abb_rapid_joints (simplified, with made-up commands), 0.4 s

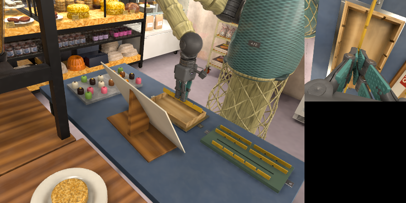R joints 117 34 50 113 -76 -60 -16, 675 -117 77, 0 1 -100, 99 -13 0, 3. Torso joints 659. Camera 1457 271 586, -69 -48 -54, -61 78 10
MoveAbsJ [116.9,34.3,50.0,112.6,-76.3,-60.4,-16.0], v10, fine, tool0;
g_MoveTo 3.5;
Set_torso [659.0];

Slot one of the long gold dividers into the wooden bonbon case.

MoveAbsJ [116.6,34.8,48.7,113.0,-77.3,-59.5,-16.1], v50, fine, tool0;
g_MoveTo 0.4;
